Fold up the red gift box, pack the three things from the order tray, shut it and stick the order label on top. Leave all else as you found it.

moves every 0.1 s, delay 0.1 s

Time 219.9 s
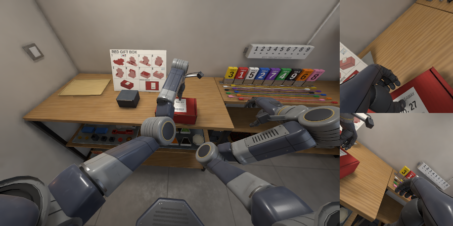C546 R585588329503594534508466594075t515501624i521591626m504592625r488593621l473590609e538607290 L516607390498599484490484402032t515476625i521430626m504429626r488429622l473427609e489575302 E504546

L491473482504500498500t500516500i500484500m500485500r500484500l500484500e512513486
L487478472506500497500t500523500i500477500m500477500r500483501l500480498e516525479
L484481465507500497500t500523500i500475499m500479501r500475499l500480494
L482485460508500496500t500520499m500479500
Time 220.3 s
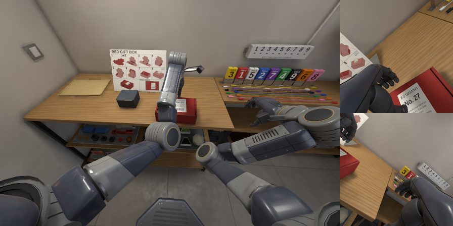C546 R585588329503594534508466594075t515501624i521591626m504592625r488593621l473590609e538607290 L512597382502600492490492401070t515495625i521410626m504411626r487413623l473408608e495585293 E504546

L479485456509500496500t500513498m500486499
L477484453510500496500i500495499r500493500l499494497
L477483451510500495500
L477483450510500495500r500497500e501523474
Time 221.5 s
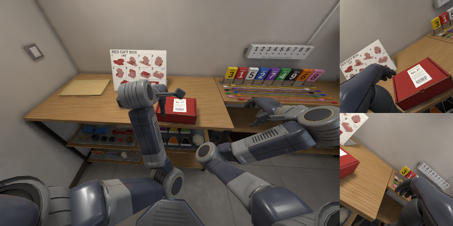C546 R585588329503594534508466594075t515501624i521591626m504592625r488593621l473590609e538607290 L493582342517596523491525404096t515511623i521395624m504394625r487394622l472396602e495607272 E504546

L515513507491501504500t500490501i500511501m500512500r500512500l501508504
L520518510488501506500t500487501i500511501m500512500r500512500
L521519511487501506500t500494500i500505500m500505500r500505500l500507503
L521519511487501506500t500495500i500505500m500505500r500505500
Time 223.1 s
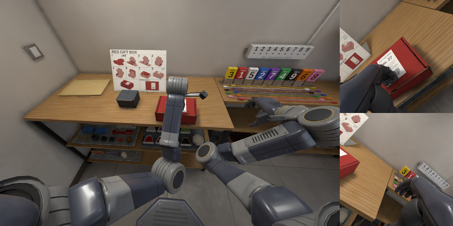C546 R585588329503594534508466594075t515501624i521591626m504592625r488593621l473590609e538607290 L512609351498599485487485402069t515495624i521412625m504411625r487410622l473408608e496603275 E504546

L499502499m500499500
L499502503
L500502508
L500502511e502492506
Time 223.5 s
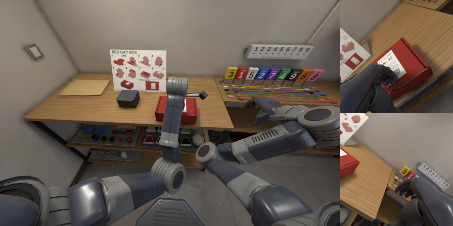C546 R585588329503594534508466594075t515501624i521591626m504592625r488593621l473590609e538607290 L512609352498599485487485402068t515495624i521413625m504411625r487410622l473408608e496603277 E504546

L500502513i500496500
L501502513
L501502514i499494500m500498501
L500502515
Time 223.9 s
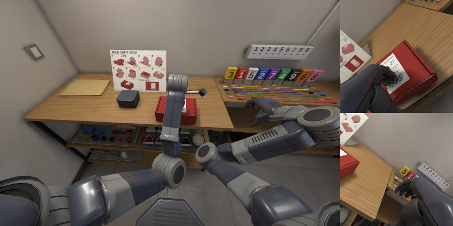C546 R585588329503594534508466594075t515501624i521591626m504592625r488593621l473590609e538607290 L513609358498599485486485402068t515496624i521414626m504411625r487410622l473408608e497599280 E504546

L500502515i500493500
L501503515i500495499m499497500
L500503514
L500503510
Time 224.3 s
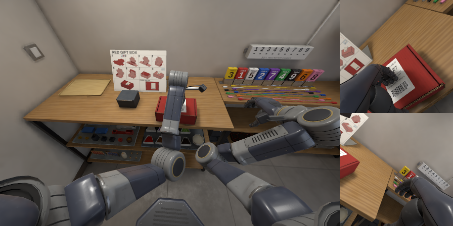C546 R585588329503594534508466594075t515501624i521591626m504592625r488593621l473590609e538607290 L514609365498599485486485402069t515496624i520411625m504412625r487410622l473408608e496596284 E504546

L499503504m500497500
Li501496500
hold
hold
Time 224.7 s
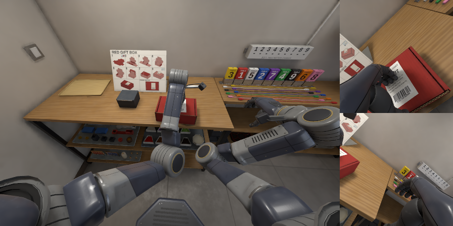C546 R585588329503594534508466594075t515501624i521591626m504592625r488593621l473590609e538607290 L514609366498599485487485402070t515496624i521411625m504410625r487410622l473408608e496595285 E504546

L499494500m500497501
L499483499t500502500i501494500m500496501r500498500l500499500
L495473492501500499500t500510500i500490500m500490500r500490500l500492497
L490471482504500497500t500516499i500490500m500486500r500483500l499488494
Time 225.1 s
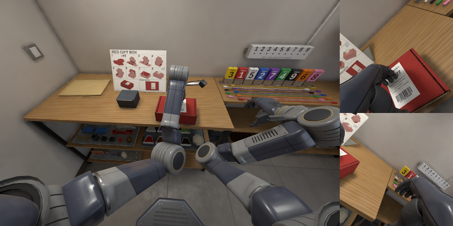C546 R585588329503594534508466594075t515501624i521591626m504592625r488593621l473590609e538607289 L513603365498599485487485402080t515499625i522403625m504405626r487407622l473406607e497593285 E504546

L485474471507500496500t500514498m500488499
L480479462510500495500i500496499r500493500e503520478
L478482458511500495500
L477483457510500495500
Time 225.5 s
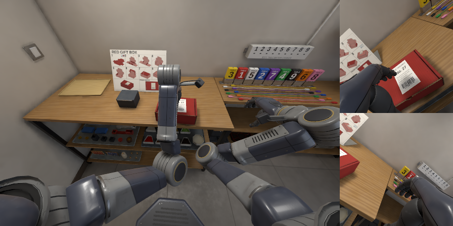C546 R585588329503594534508466594075t515501624i521591626m504592625r488593621l473590609e538607290 L506593351506600500486501401096t515512623i522395624m504393625r487393622l472399604e498600277 E504546

L477482457510500494500l500497498
L477482457510500494500
L478483457511500495500e500510481
L478483458511500495500e510503475
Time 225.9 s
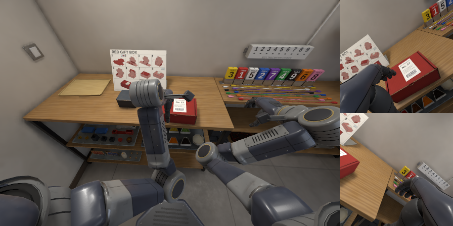C546 R585588329503594534508466594075t515501624i521591626m504592625r488593621l473590609e538607290 L496585334515597517487518403096t515512623i522394624m504393625r487393622l473399604e497608268 E504546

L484488470507500496500e512497481
L493495487e506497492
hold
hold
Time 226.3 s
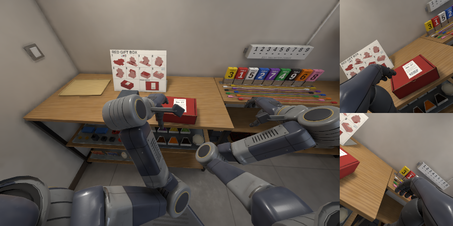C546 R585588329503594534508466594075t515501624i521591626m504592625r488593621l473590609e538607290 L492582326518596523488525404096t515513623i522394624m504393625r487393622l473399604e500607263 E504546

hold
hold
hold
hold
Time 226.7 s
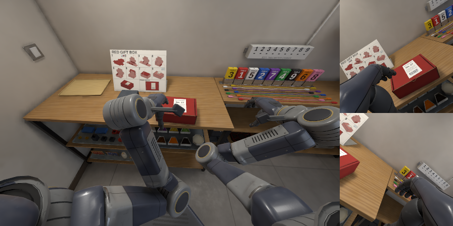C546 R585588329503594534508466594075t515501624i521591626m504592625r488593621l473590609e538607290 L492582326518596522488525404096t515513623i522394624m504393625r487393622l473399604e500607263 E504546

L499500499
hold
hold
hold
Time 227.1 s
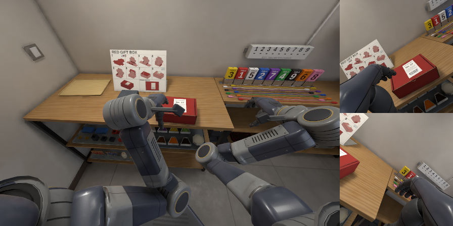C546 R585588329503594534508466594075t515501624i521591626m504592625r488593621l473590609e538607290 L492582326518596522488525404096t515513623i522394624m504393625r487393622l473399604e500607263 E504546

hold
hold
hold
hold
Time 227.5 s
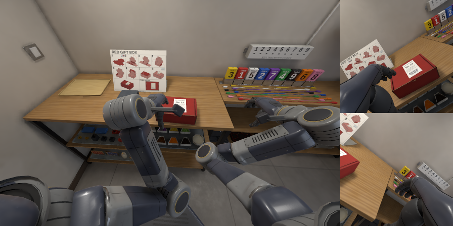C546 R585588329503594534508466594075t515501624i521591626m504592625r488593621l473590609e538607290 L492582326518596522488525404096t515513623i522394624m504393625r487393622l473399604e500607263 E504546

done
